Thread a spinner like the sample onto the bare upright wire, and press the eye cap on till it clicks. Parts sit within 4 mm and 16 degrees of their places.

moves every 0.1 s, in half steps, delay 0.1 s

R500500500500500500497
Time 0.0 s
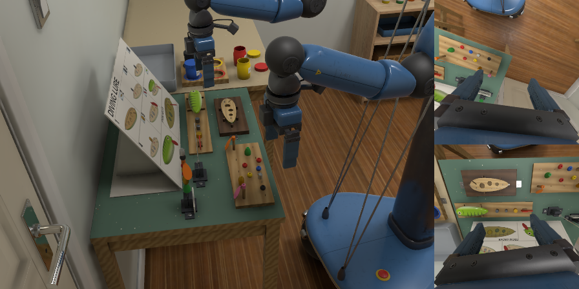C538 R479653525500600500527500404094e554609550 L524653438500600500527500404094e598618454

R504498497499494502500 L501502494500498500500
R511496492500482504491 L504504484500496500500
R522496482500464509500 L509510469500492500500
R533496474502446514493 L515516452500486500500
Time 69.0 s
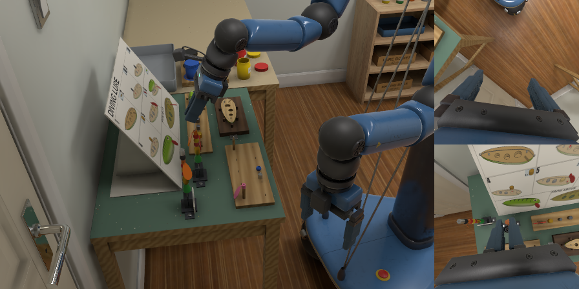C538 R471651472453588495490500599014e557615527 L543671395500600500565500424094e605630443

R500504500
R500510500
R500512500
R502514501
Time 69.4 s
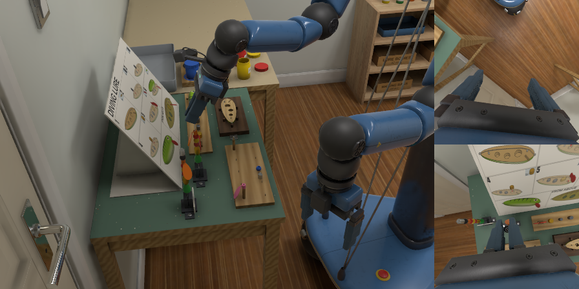C538 R471652472453588495490500599014e558616527 L543671395500600500565500424094e605630443

R502520501
R500524500
R500522500
R500516500500500500510
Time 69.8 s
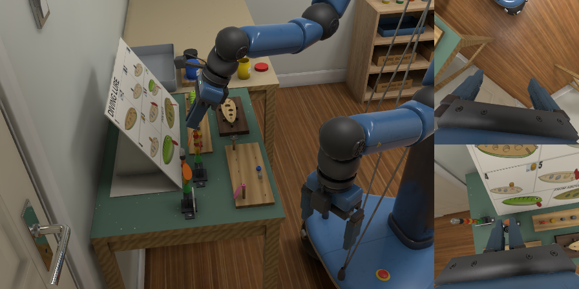C538 R471657472453588495490500599014e558616527 L543671395500600500565500424094e605630443

R500508500
hold
hold
hold
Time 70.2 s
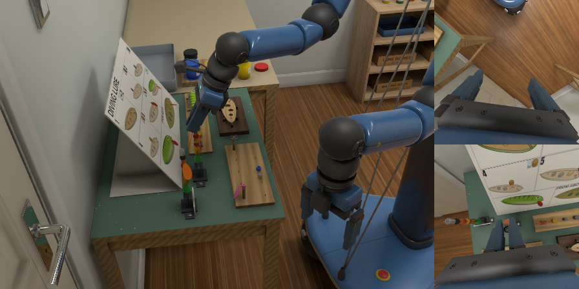C538 R471659472453588495490500599019e558616528 L543671395500600500565500424094e605630443

hold
hold
hold
R521496504
R543498504
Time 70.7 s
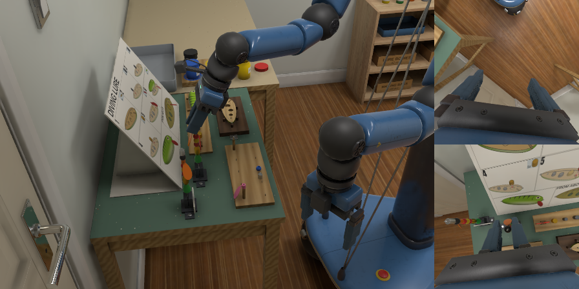C538 R472659472453588495490500599024e558616528 L543671395500600500565500424094e605630443

R564510501500504500500
R581524498500510500500
R582544492500518500500
R574562486500524500497
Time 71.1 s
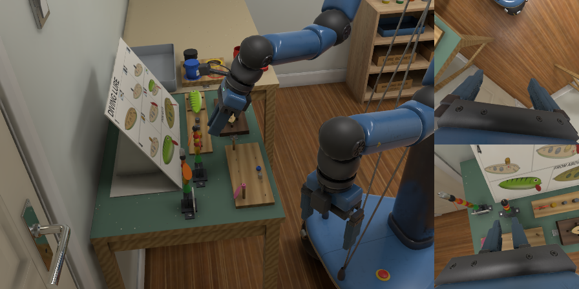C538 R487663472453588497495500600024e567622531 L543671395500600500565500424094e605630443

R572570482500526500500
R571570484501524498500
R571568484501524498500
R568564485500524500500
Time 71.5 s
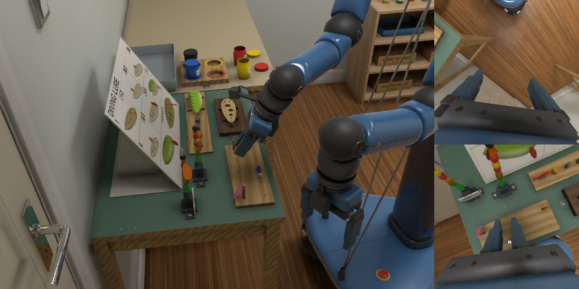C538 R503678468453588507514500599021e575625530 L543671395500600500565500424094e605630443

R550552489500518500500
R529538492498510499500
R511524496
R503512499
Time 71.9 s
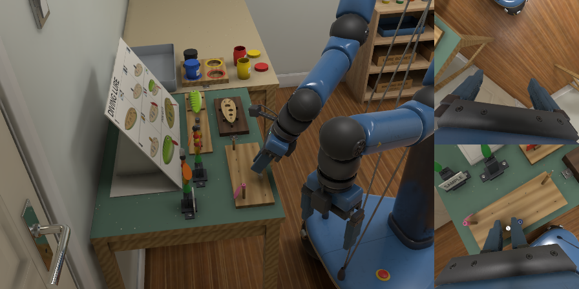C538 R513689466454588512526500597021e578625527 L544671395500600500565500424094e605630443

R500502500500500500500
hold
hold
hold
R500510500
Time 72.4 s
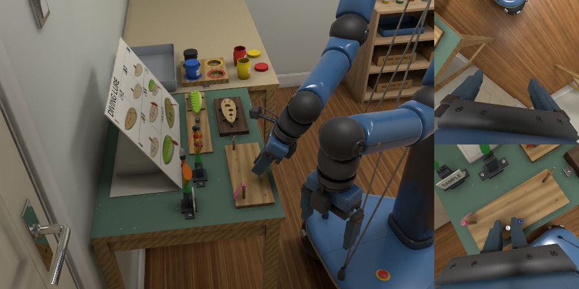C538 R513690466454588512526500597021e578624527 L543671395500600500565500424094e605630443

R500522500
R500526500
R500522500
R500512500
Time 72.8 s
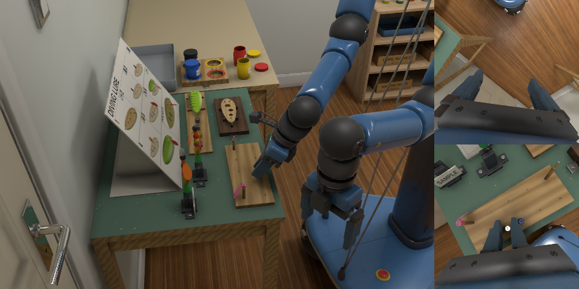C538 R513694466454588512526500597021e578624526 L543671395500600500565500424094e605630443

hold
hold
R502500501500500500488
hold
hold
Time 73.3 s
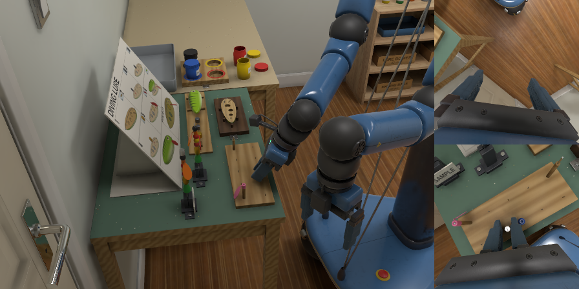C538 R513695466454588512526500597021e578624526 L543671395500600500565500424094e605630443

hold
hold
hold
R499482502
R497460501
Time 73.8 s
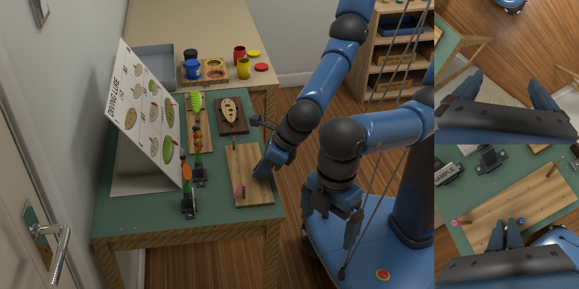C538 R513695466454588512526500597011e578624526 L543671395500600500565500424094e605630443

R493434501500498500500
R483414503500494500500
R460412504500488500500
R437418509501482498500
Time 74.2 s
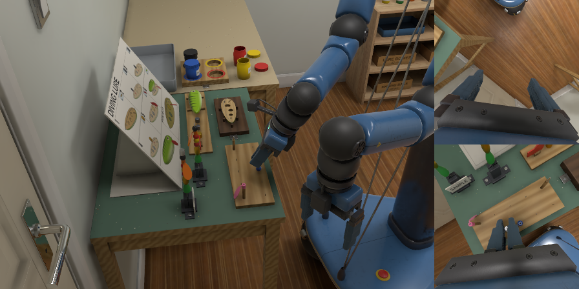C538 R511682466454588511524500597011e578625528 L543671395500600500565500424094e605630443

R428422511500478500500
R423426511500476500500
R423428511502476501500
R423428511502476501500
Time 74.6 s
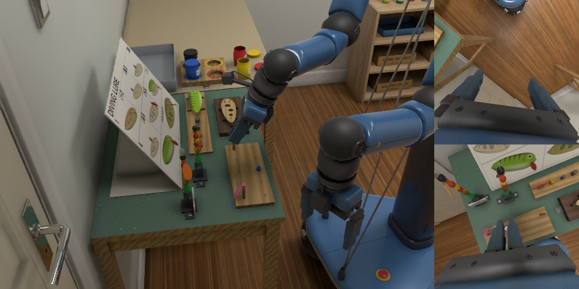C538 R496664468454589503508500600011e572623529 L543671395500600500565500424094e605630443

R420440512500478500500
R420456512499482502500
R435478510499490502500
R455498509
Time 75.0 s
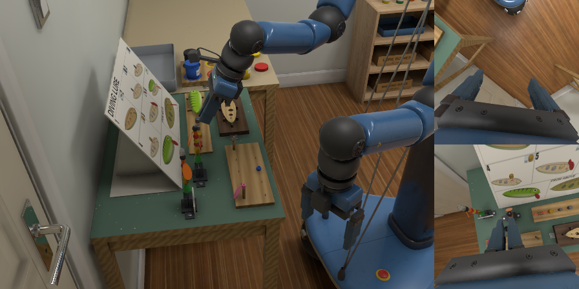C538 R478651470453588496491500600011e561618527 L543671395500600500565500424094e605630443

R479502505
R496500500
hold
hold
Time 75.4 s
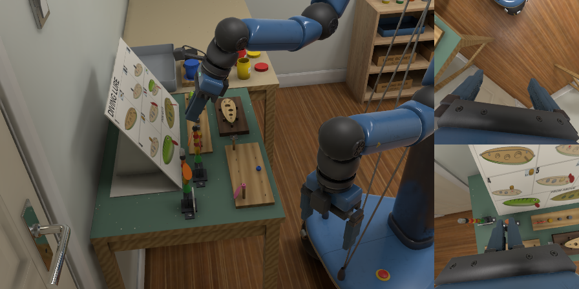C538 R472651472453588495490500599011e557615527 L543671395500600500565500424094e605630443

R502504501
R501510503
R502512501
R500512500
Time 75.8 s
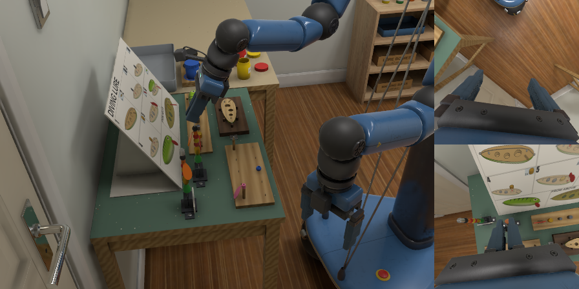C538 R472652472453588495490500599011e558616527 L543671395500600500565500424094e605630443

R500512500
R502510501500500500510
hold
hold
